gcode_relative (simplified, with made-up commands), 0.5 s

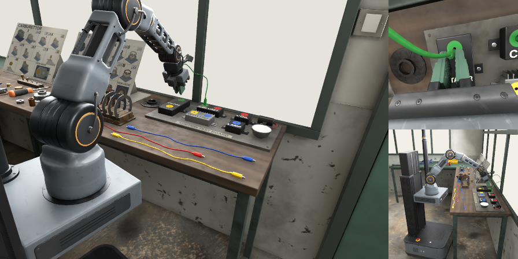R 636 174 94, 48 12 -87, 22 -98 -1, 11. Base. Camera -188 -544 425, 72 54 -43, 63 -78 7

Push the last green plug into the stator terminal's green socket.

G91 G1 X1.7 Y0.3 Z-20.1 A0.0 B0.0 C0.0 S0.1
